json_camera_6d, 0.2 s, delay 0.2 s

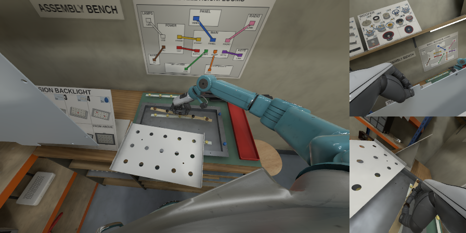R 25 -13 695, -2 68 73, -98 -17 13, 3, tips 18 33 107, 18 57 109, 6 44 63. L -450 -107 150, 40 45 80, 0 87 -49, 0, tips 15 -42 123, 20 -52 125, 4 -53 125. Base. Head -20 52. Camera 620, 0 -62 -79
{"right": {"position": [0.025, -0.013, 0.695], "rotation": [-0.214, 0.714, -0.667, -0.977, -0.168, 0.134], "gripper": 0.003, "thumb": [0.018, 0.033, 0.107], "index": [0.018, 0.057, 0.109], "middle": [0.006, 0.044, 0.063]}, "left": {"position": [-0.450, -0.107, 0.150], "rotation": [0.915, -0.200, -0.349, 0.001, 0.869, -0.495], "gripper": 0.000, "thumb": [0.015, -0.042, 0.123], "index": [0.020, -0.052, 0.125], "middle": [0.004, -0.053, 0.125]}, "base": [0.000, 0.000, 0.000], "head": [-0.348, 0.906]}

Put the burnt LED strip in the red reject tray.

{"right": {"position": [0.069, -0.028, 0.674], "rotation": [-0.404, 0.665, -0.627, -0.914, -0.317, 0.253], "gripper": 0.000, "thumb": [0.019, 0.046, 0.099], "index": [0.022, 0.042, 0.099], "middle": [0.006, 0.045, 0.063]}, "left": {"position": [-0.449, -0.108, 0.149], "rotation": [0.915, -0.200, -0.350, 0.001, 0.869, -0.494], "gripper": 0.000, "thumb": [0.018, -0.068, 0.111], "index": [0.020, -0.032, 0.115], "middle": [0.005, -0.045, 0.120]}, "base": [0.000, 0.000, 0.000], "head": [-0.346, 0.906]}
